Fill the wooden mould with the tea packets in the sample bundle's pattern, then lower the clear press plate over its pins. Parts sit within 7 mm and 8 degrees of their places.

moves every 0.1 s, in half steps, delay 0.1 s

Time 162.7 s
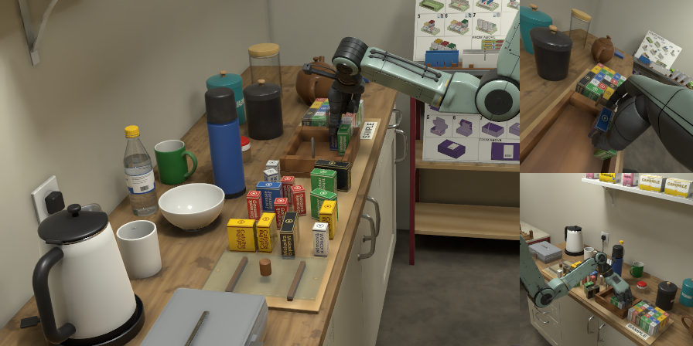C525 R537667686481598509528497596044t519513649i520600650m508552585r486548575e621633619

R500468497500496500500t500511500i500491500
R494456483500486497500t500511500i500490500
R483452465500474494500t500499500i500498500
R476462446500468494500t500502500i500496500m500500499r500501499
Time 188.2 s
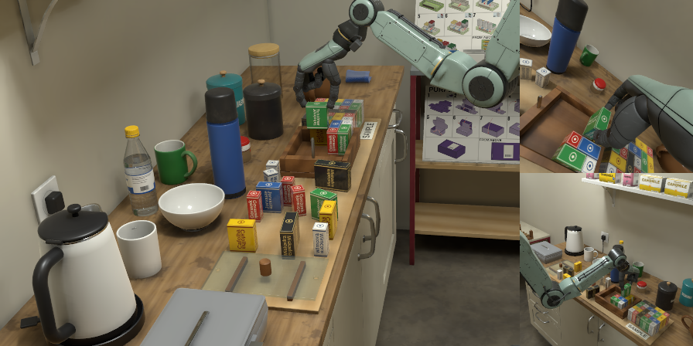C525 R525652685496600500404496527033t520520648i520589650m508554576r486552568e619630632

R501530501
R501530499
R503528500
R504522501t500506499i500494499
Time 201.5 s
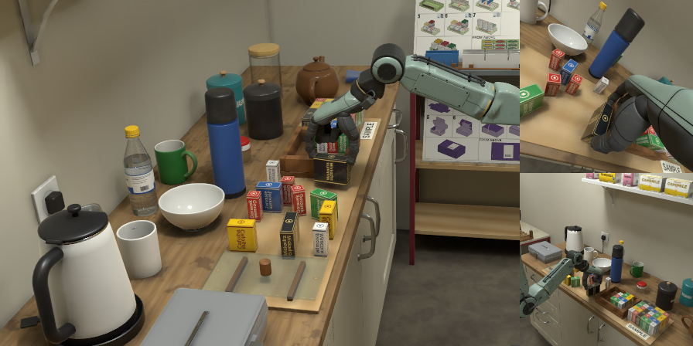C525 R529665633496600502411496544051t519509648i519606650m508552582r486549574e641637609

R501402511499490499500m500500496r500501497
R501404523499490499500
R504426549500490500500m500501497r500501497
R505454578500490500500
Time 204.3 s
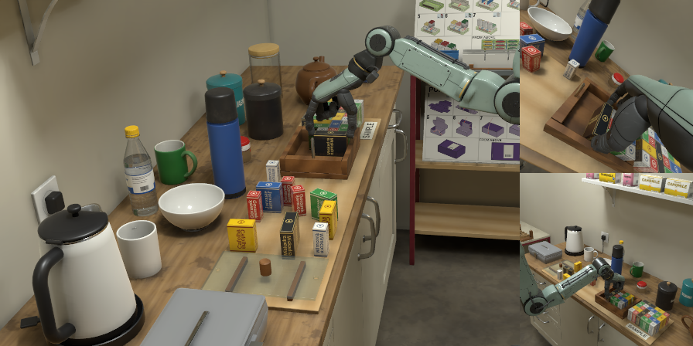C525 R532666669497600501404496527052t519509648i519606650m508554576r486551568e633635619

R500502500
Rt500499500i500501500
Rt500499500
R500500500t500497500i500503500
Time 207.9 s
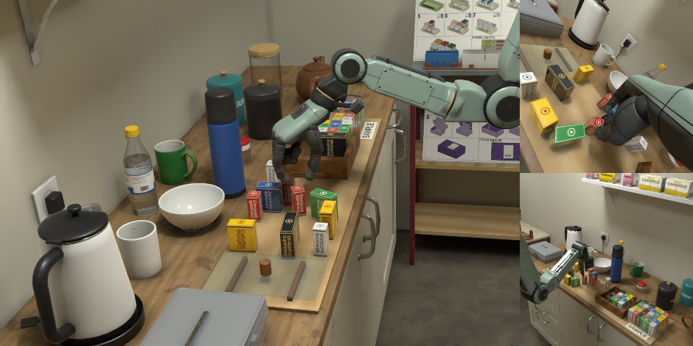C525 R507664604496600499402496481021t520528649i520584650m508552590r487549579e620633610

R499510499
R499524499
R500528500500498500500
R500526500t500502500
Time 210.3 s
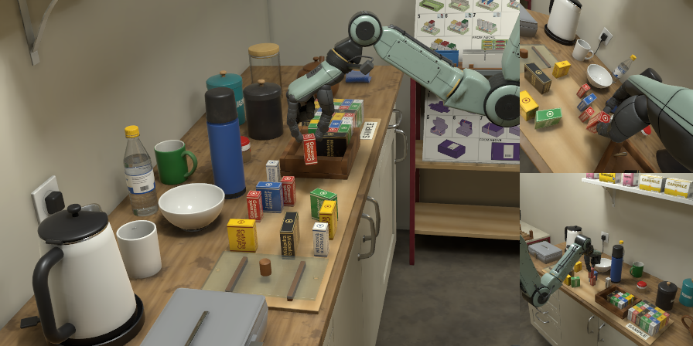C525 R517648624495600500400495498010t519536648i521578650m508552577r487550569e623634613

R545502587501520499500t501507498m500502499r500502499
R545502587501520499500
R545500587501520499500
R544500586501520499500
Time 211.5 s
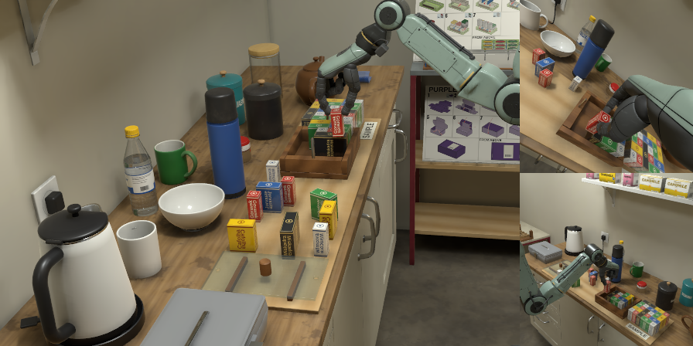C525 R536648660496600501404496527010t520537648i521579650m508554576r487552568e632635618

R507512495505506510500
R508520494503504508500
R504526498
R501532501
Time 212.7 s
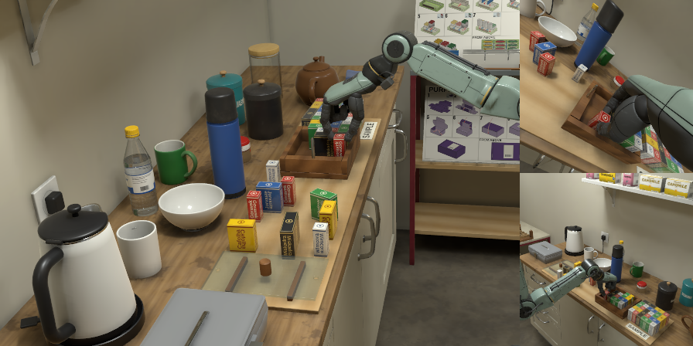C525 R537666660491600504405490529010t520537648i521579650m508554576r487552568e643637612

R500506500t500499500i500501500
hold
Ri500501500
R500500500t500499500i500501500
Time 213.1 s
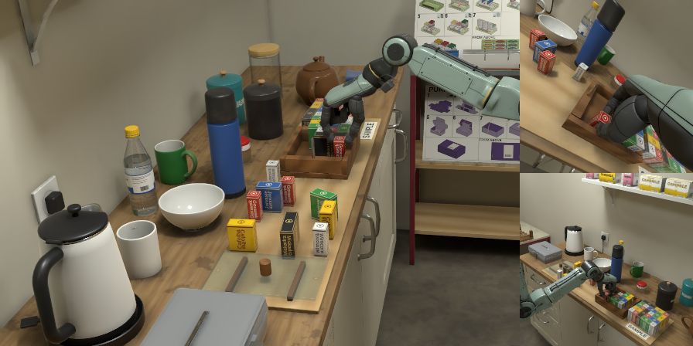C525 R537667660491600504405490529013t520535648i521580650m508554576r487552568e643637612

Rt500497500i500503500
Rt500492500i499506500m500499504r500498503
Rm500500507r500497507
Rt500495500i499502500m500500507r500497508
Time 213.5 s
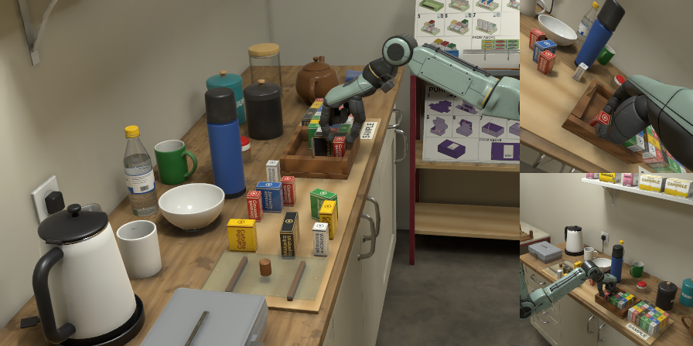C525 R537667660491599504405490529020t520530648i520585650m508553579r487551570e644637612

R500498500t500500501i500498500m499500507r500499507
R500484497t500501500m500500503r500500505
R500470492m500500503r500500503
R491470462m500500502
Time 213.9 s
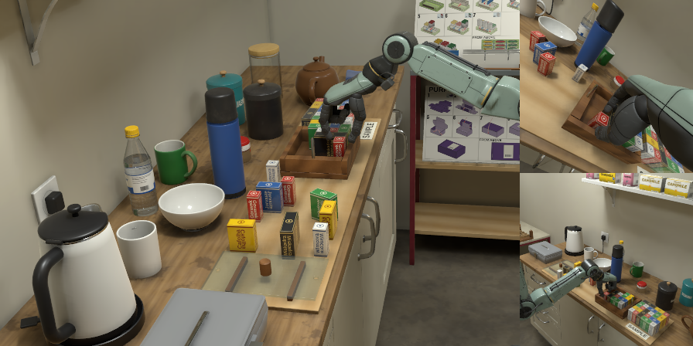C525 R537664659491599504405490529021t520528649i520584650m508553586r487549579e643637612

R484476431499500499500
R480488412m500500502
R478496402500498497500
R478500399m500500502
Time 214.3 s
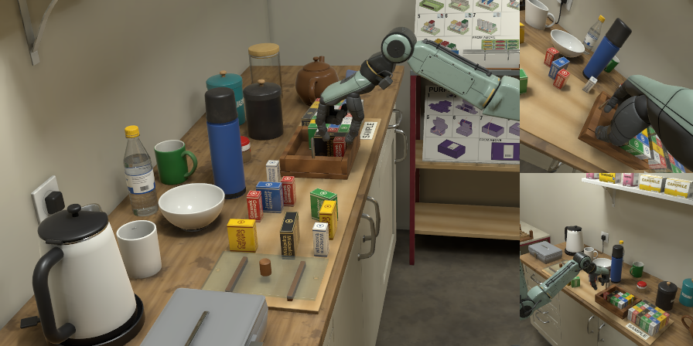C525 R534660644492600504405491529021t520529648i520584650m508553588r487549579e644637610

R478500402499500499500
R480500403496500499500
R478500402
R478502402499498499500
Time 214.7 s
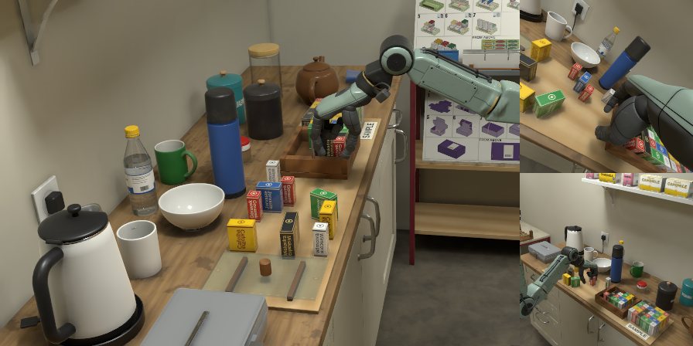C525 R529660622493600503405492529021t520529648i520584650m508553590r487549579e643637609

R478500402499498499500
R478500402497498497500
R478500402
R478498402
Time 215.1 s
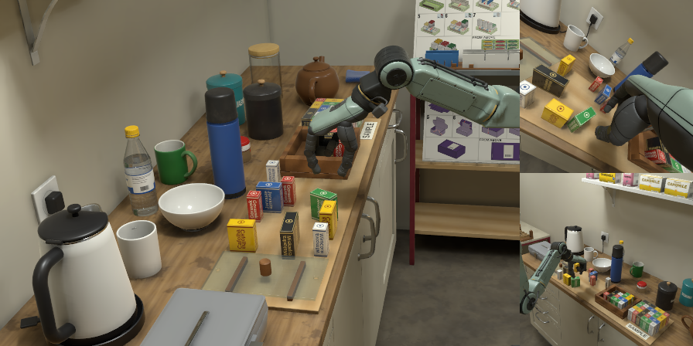C525 R524660600494600503404494529021t520529648i520584650m508553590r487549579e638637606

R480498400499498499500
R480500400
R477502403
R479504405497500497500
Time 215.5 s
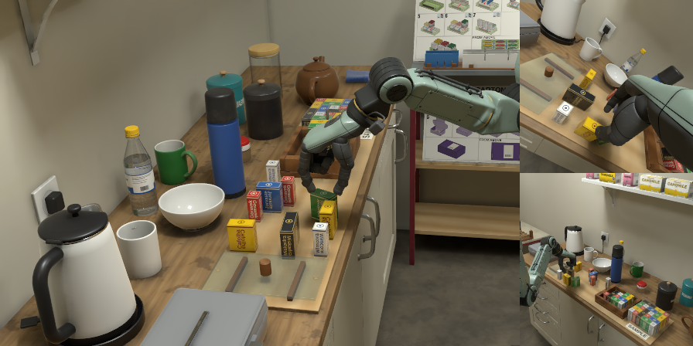C525 R520660577495600502404495528021t520529648i520584650m508553590r487549579e630635601

R483508414
R487514440
R491518465497498500500
R497512486
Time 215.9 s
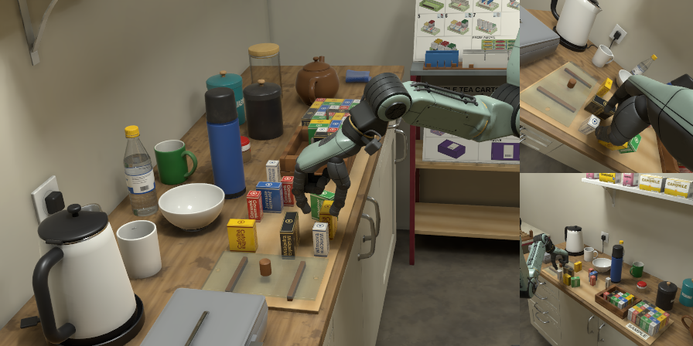C525 R516663561497600502404496528021t520529648i520584650m508553590r487549579e622633594

hold
hold
hold
R500514500
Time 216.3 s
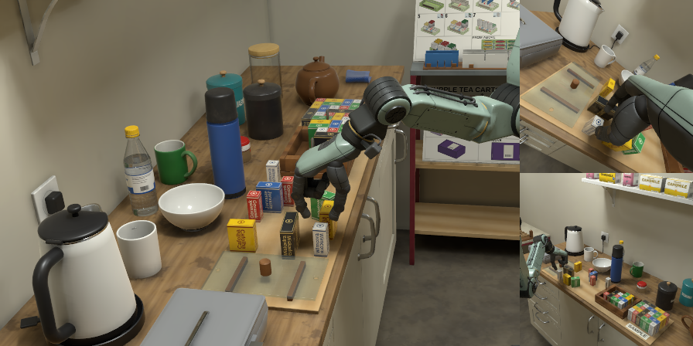C525 R516664560496600501404496528021t520529648i520584650m508553590r487549579e622632593

R497526500
R499528501
R500526500t500501500i500497500
R500518500t500504500i501494500
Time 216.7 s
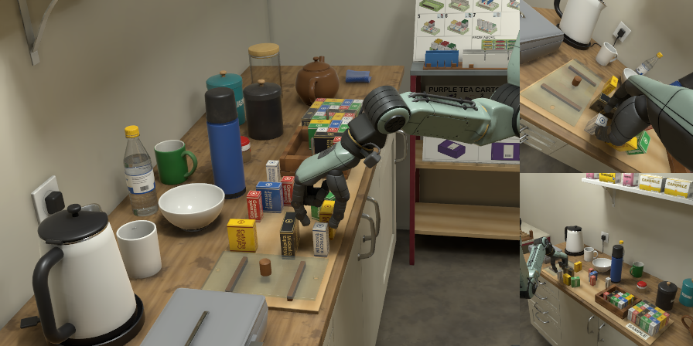C525 R516669560497600501404496528021t520529648i520584650m508553590r487549579e622633594

R500508500i501494500
Rt500504500i501494500
R500502500t500503500i500494500
Rt500503500i500494500
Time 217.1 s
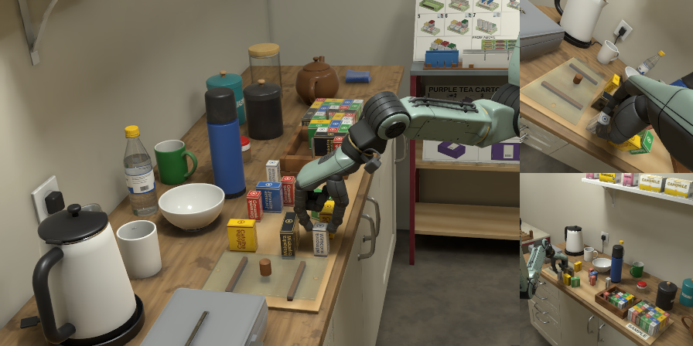C525 R516671560496600501404496528013t520533649i521577651m508553590r487549579e623633594

Rt500502500i500496499m500499499
Rt500506499i501493498m500499497r500500497
Rt500508498i501493497m500499496
R500498500t500510498i501491498m500500496r500500496
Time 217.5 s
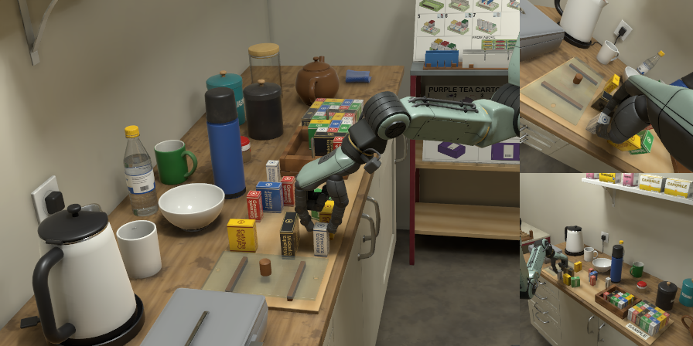C525 R516671560496600501404496528012t519533649i521575650m508552588r487549578e623633594

R500482500t501510498i501492498m500500496r500500497
R501462501t501509498m500500496r500500497
R502438507m500500496r500500497
R502420518m500500496r500501497
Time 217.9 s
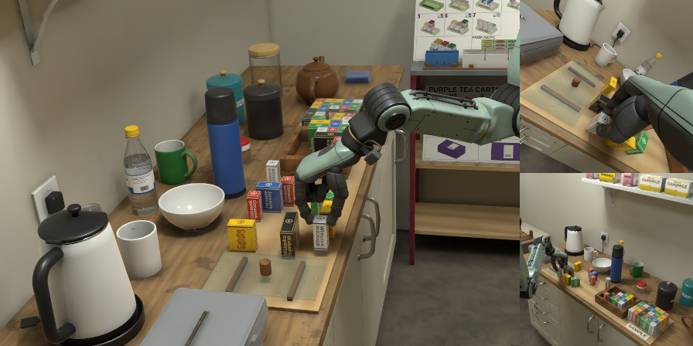C525 R516665560496600501404496528011t519534649i521575651m508552583r487549574e622633594

R508418542
R513432566m500500496r500501497
R517460586
R519482598m500501497r500501497
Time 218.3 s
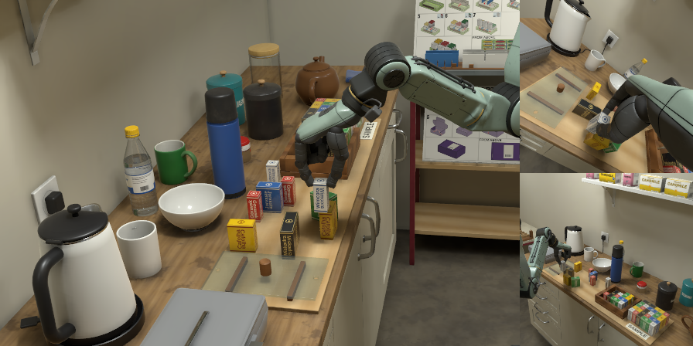C525 R518649571496600500404496527011t519534649i521575651m508552578r487550570e621632595

R520494605
R520500602
R520502602
R520500602
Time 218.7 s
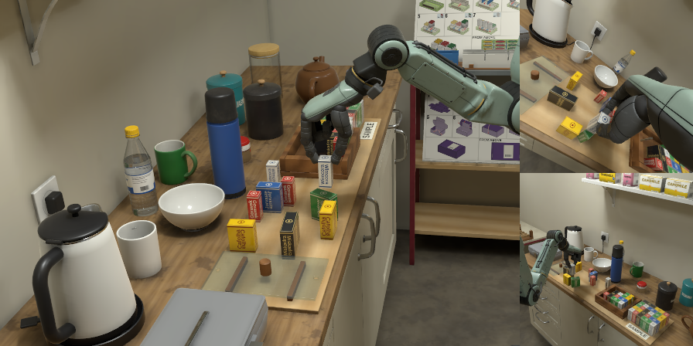C525 R522648594496600500404496527011t519534649i521575651m508553576r487551568e627635603

R520500602
R519500601
R520500600
R520498600
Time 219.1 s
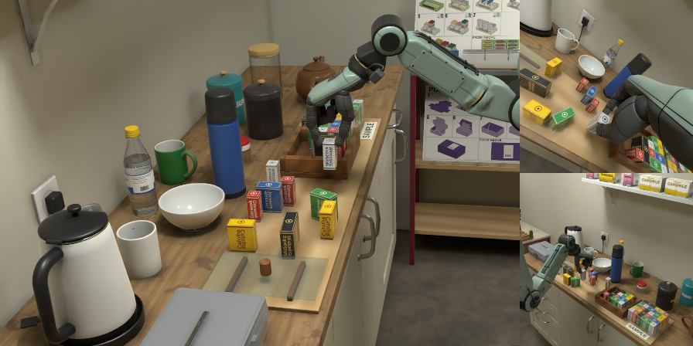C525 R527648617496600500404496527011t519534649i521575651m508553576r487551568e632636608

R520500602
R520500602
R520500597
R517500588
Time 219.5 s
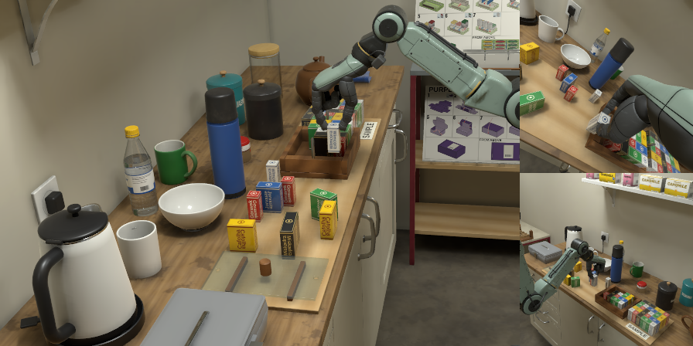C525 R531648639496600500404496527011t519534649i521575651m508553576r487551568e634636612

R513500569
R509500546
R504500522
hold
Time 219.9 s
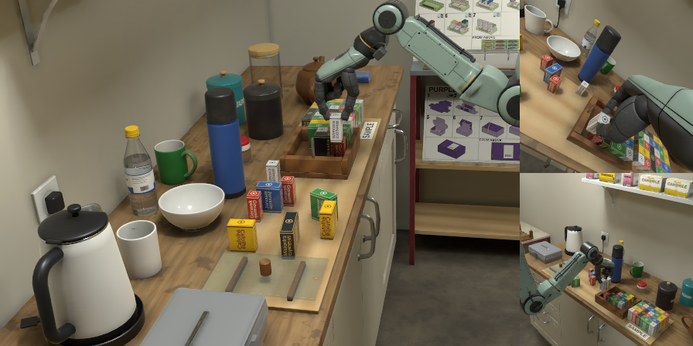C525 R534648653496600500404496527011t519534649i521575651m508553576r487551568e633636616

hold
hold
R500506500500502500500
R499512499500504500500
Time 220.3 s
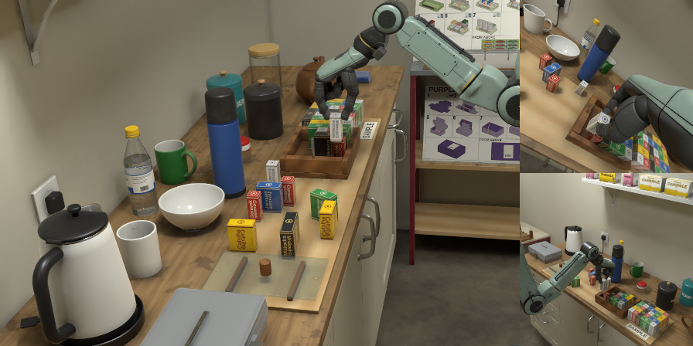C525 R534648653496600501404496528011t519534649i521575651m508553576r487551568e633636616

R499520499
R501528499
R501532501
R502532504
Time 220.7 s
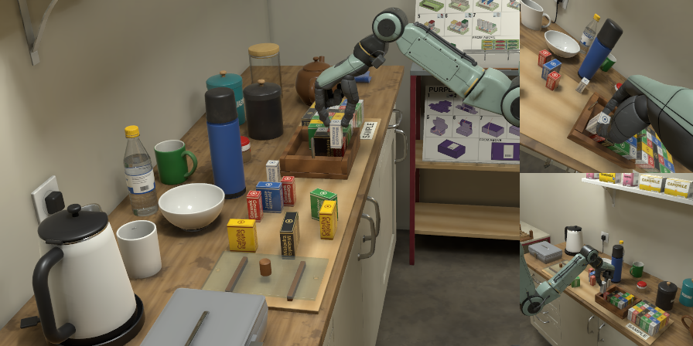C525 R534653653497600501404497529011t519534649i521575651m508553576r487551568e635636615

R502532504
R501534501
R501534499
R501534499
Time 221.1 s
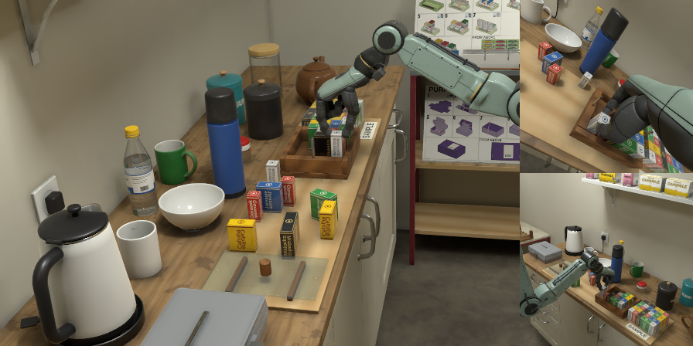C525 R534661653497600501404497529011t519534649i521575651m508553576r487551568e638637614

R503528500
R503518500t501506499i501493499r500501500
R500510500t500502500i500498500
R500506500t500499500i500500499r500499500
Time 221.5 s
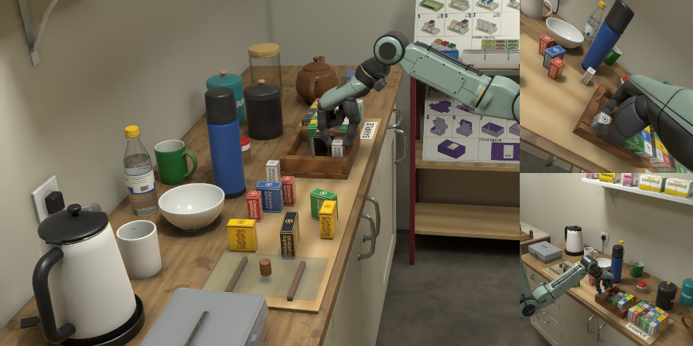C525 R534666653497600501404497529011t519534649i521575651m508553576r487551568e640637613

Ri500500499r500499500
Rt500499500i500501500
R500500500i500501500
Rt500497500i499503500
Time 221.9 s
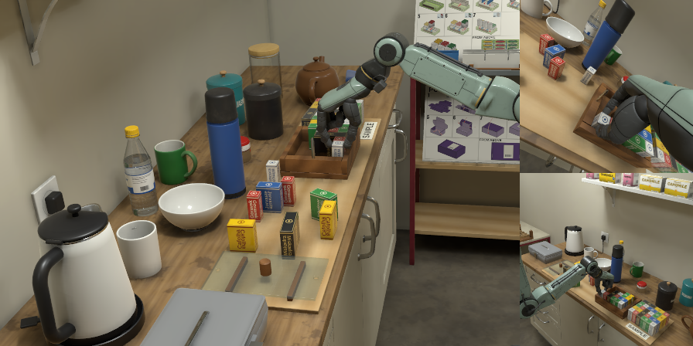C525 R534667653496600501404496529014t519532649i521577651m508553576r487551568e640637613

Rt500494500i499508500m500500502r500499503
Rt500493500i499509500m500500505r500499506
Rt500496500m500498509r500500508
Rt501500500m500498509r500499507
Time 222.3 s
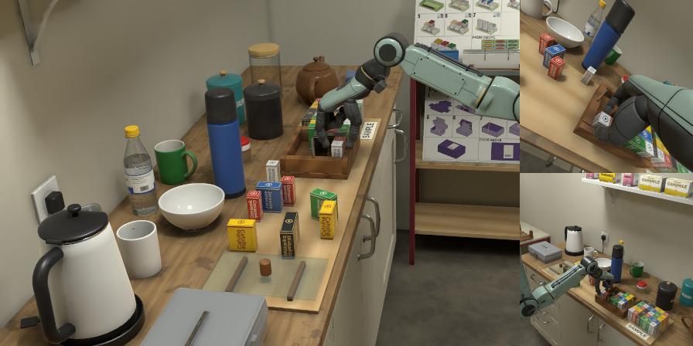C525 R534667653496600501404496529024t519526649i520585651m508553579r487549572e640637613

R500496500t500503500i500498500m499500507r500499505
R500484500t500503500m500500503r500499503
R498470496t500502500m500501502r500500502
R494464471m500501502
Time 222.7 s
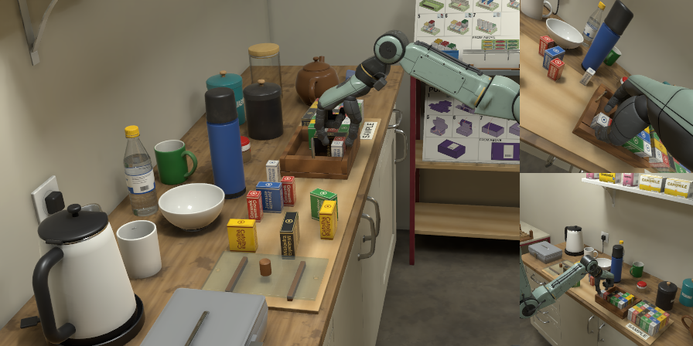C525 R534664653496600501404496529021t519528649i520585651m508552587r487548579e640637613

R489466441
R486478417
R484492404
R483500403
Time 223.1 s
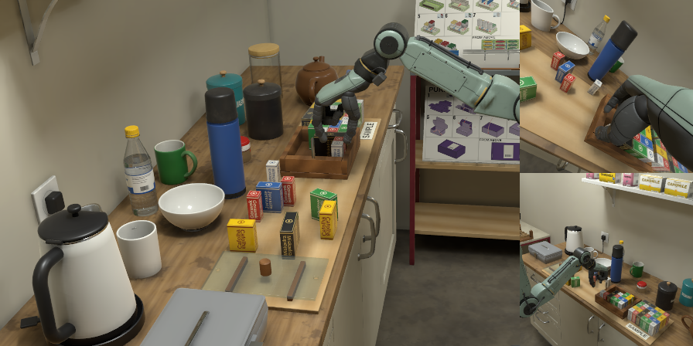C525 R532659639496600501404496529021t519528649i520584651m508553589r487549579e639637612

R481500405500498500500
R483500403
R483500403
R483500403
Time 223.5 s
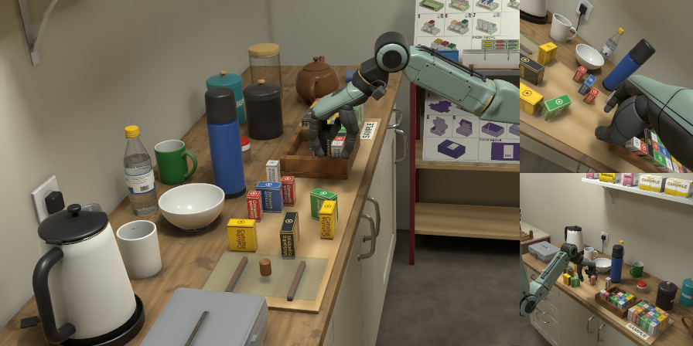C525 R528659617496600502404496529021t519528649i520584651m508553589r487549579e639637609

R483500403
R483502403
R484502404
R483508409499498501500
